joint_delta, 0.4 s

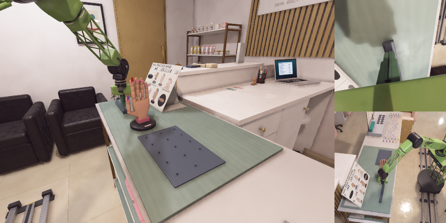R joints -12 55 78 0 47 -49, 997 198 47, 0 0 -100, -88 48 0, 0. Torso joints 690. Base. Camera 399 -492 362, 79 49 -37, 52 -85 -3

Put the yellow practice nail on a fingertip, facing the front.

R506476502500522450499 B500500500
